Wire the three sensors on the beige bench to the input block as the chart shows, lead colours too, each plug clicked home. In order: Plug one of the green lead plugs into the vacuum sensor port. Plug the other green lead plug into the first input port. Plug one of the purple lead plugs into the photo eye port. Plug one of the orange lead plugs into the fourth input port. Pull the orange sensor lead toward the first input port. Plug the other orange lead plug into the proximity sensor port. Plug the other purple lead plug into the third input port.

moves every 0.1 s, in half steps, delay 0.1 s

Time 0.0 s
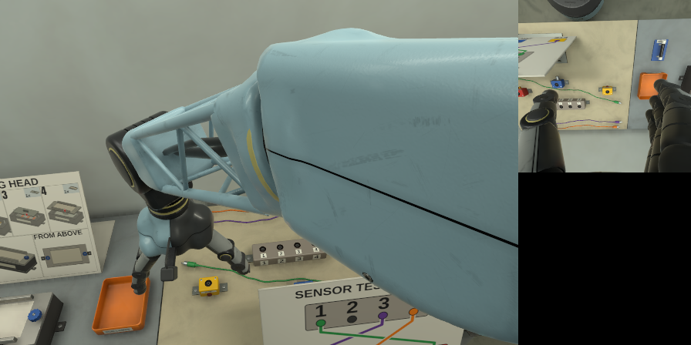C544 R466636334500600501400500497152t500408676i530590678m500590678r470590678e532513256

hold
B504500500
B516500500
B531500500
B545500500
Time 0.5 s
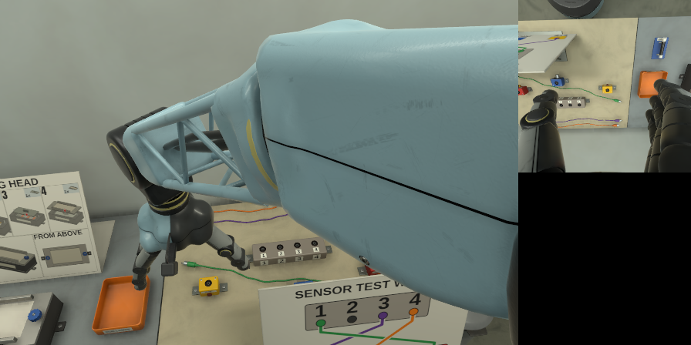C544 R466636338500600501400500497152t500408676i530590678m500590678r470590678e532513258

B554500501
B558500501
B557500501
B551500500
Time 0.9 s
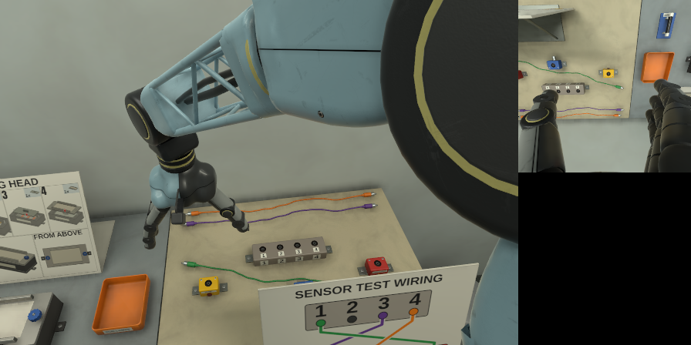C544 R465636361500600501400500497152t500408676i530590678m500590678r470590678e532513279

B541500500
B527500500
hold
hold
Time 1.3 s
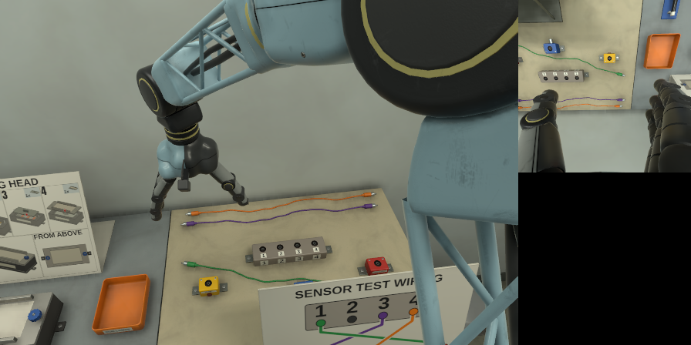C544 R464637376500600500400500497152t500408676i530590678m500590678r470590678e531513297

hold
hold
hold
hold
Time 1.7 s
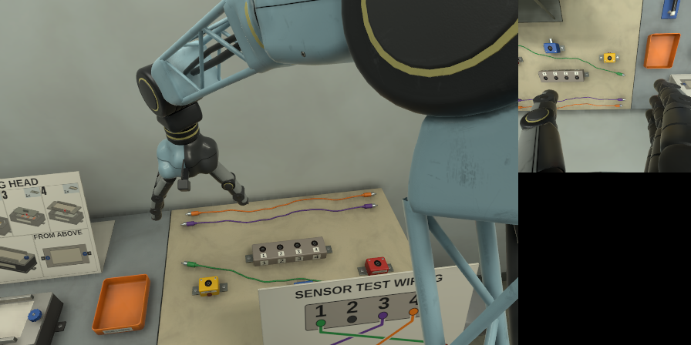C544 R464636376500600501400500497152t500408676i530590678m500590678r470590678e531513297

hold
Ri500503499r500503499
Ri500513494r500513494
Ri500521490r500521490
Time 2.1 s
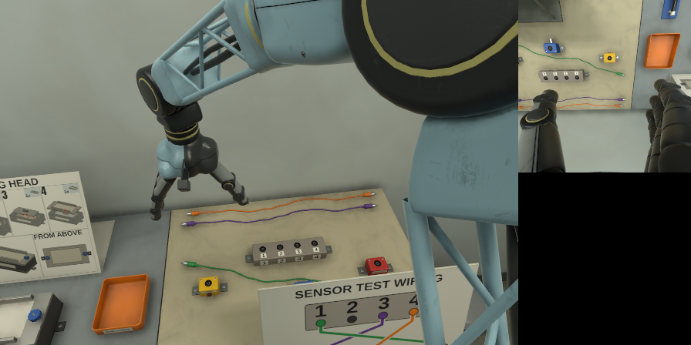C544 R464636376500600501400500497152t500408676i530591678m500590678r470591678e531513297

Ri500528482r500528482
Ri500521485r500521485
Ri500512490r500512490
hold
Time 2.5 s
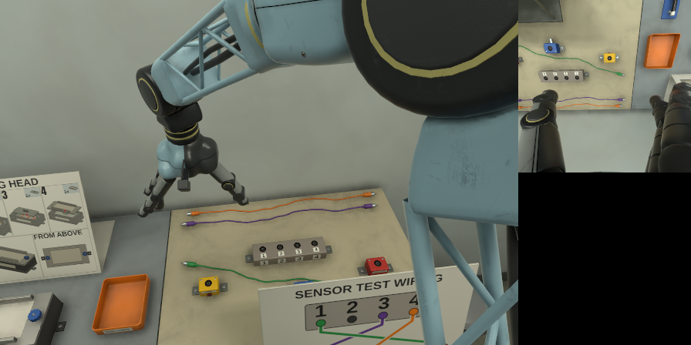C544 R464636375500600501400500497152t500407676i530616665m500590678r470616665e531513297

Ri500508494r500508494
Ri500507494r500507494
R510506497500506498500t500504500m500497500
R525512496503512496500t500507500m500493500
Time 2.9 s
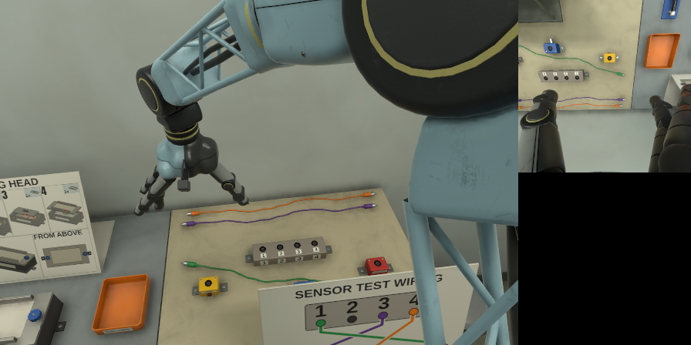C544 R464636375500600501400500497152t500407676i530623659m500590678r470623659e531513297

R546522492505522495500t500510500m500490500
R566530491505534491500t500511500m500489500
R585540488508542489500t500510499m500489499
R595548485508548487500t500508499m500489499
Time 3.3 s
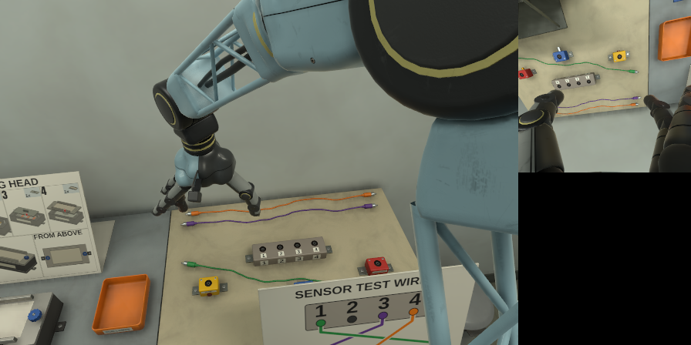C544 R475642374505600503402505517136t500419676i530625657m500578679r470625657e531511295

R602550482510552485500t500507499m500490499
R604550483510554483500t500506500m500490500
R604550483510554483500t500507500m500489500
R606550483509554483500t500507500m500488500
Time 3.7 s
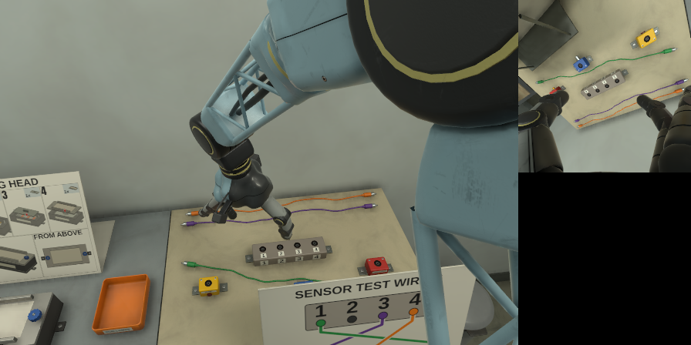C544 R497653371517598506416511553115t500427676i530625657m500565678r470625657e530509291

R606548483509556483500t500508500m500488500
R606548483511556481500t500509500m500488500
R606548483511556481500t500509500m500488498
R604548481511556481500t500509500m500488493
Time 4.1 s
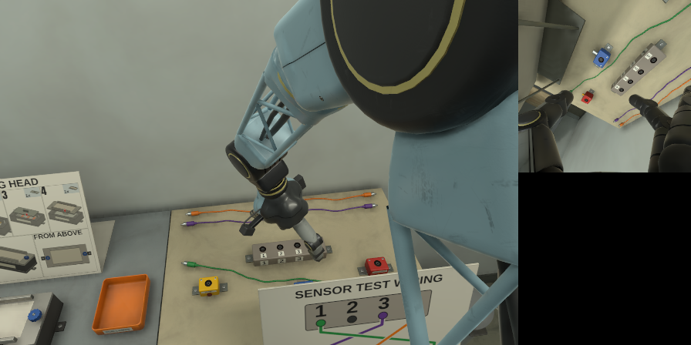C544 R520663368530595503446515583093t500435676i530625657m500551678r470625657e526511292

R604548481509556481500t500509500m500488488
R604550481509556481500t500509500m500489485
R604552483511556481500t500510500m500490489
R604552483511554481500t500509497m500490493
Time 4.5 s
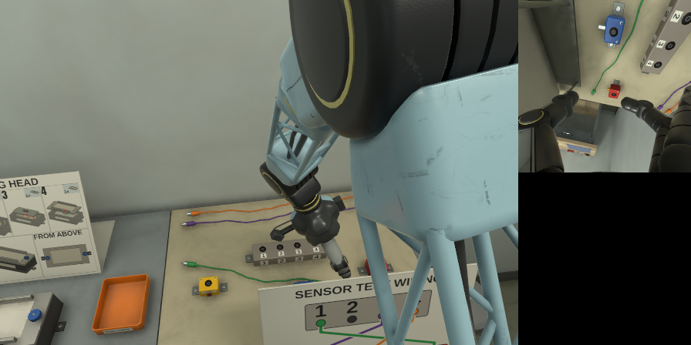C544 R542673364541591494486512598067t500445676i530625657m500535664r470625657e522516299

R602554482511552481500t500511492m500491498
R602556482511550481500t500511487m500494499
R602558482511548481500t500511484m500496500
R600560482510546483500t500510488
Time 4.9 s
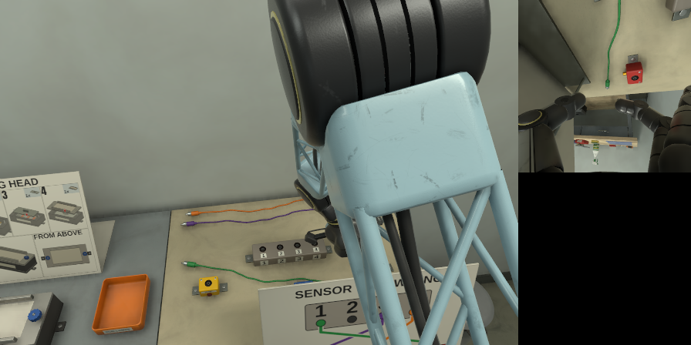C544 R564685360548586484525504597044t500458667i530625657m500526660r470625657e519526309

R593560483510544485500t500509493e510562560
R587560484510540485500t500507498e514562557
R570552488508532487500t500506500e511558548
R548544491505522491500t500496503m500496498e505548537
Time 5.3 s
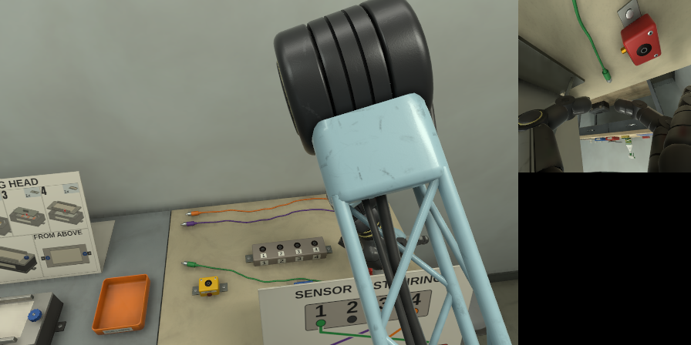C544 R583697357550582474554493584033t500469657i530625657m500525660r470625657e520539322

R527528496505512495500t500503501m500501500e501530522
R510512497502504498500t500503500m500501500e499512508
Rm500502501
hold
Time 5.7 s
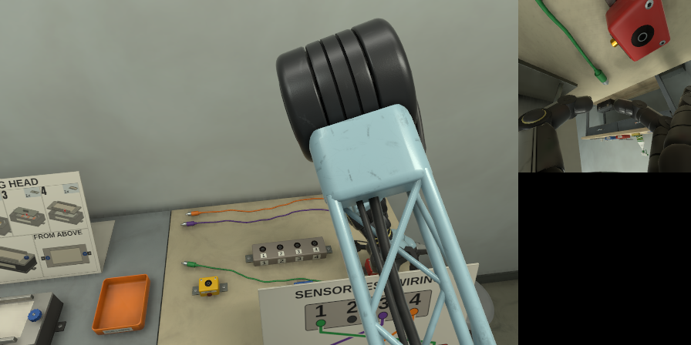C544 R588702356551581472561490579030t500471658i530625657m500525660r470625657e521546327

R500500500
hold
R500504500
R495522503
R493542505
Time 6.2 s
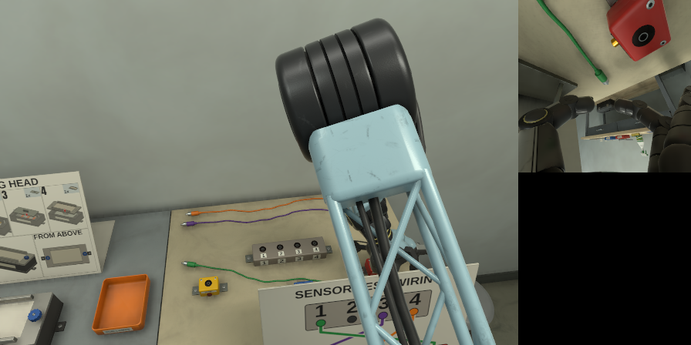C544 R588703356551581472560490579029t500472658i530625657m500525660r470625657e521546327

R495548503
R498542500
R500530500
R500520500
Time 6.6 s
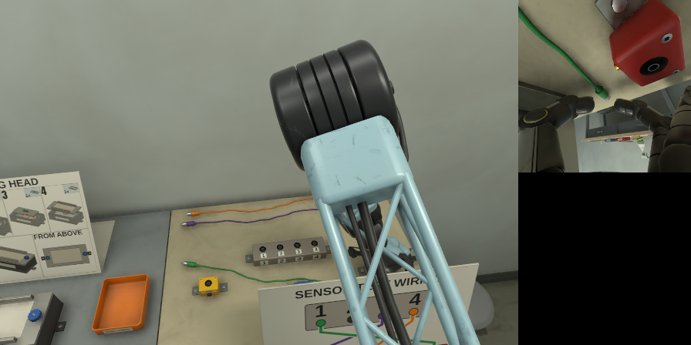C544 R587711356551581471561490579029t500472658i530625657m500525660r470625657e520553331

R500510500
hold
Rt500499500
Rt500503500m500496500
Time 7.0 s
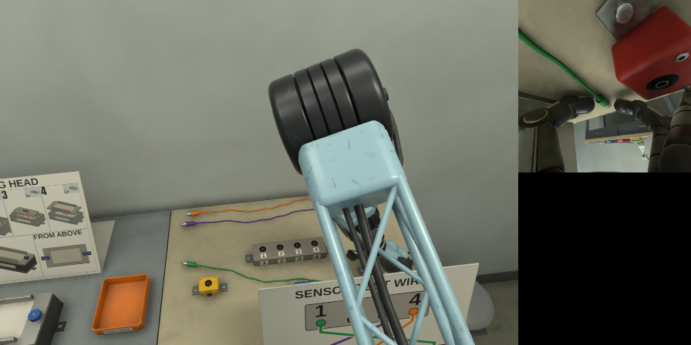C544 R587714356551581472560490579029t500473658i530625657m500525660r470625657e520555333

Rt500504500m500495500
Rt500505500m500495500
Rt500504500m500495500
Rt500503500m500495500
Rt500503500m500495500
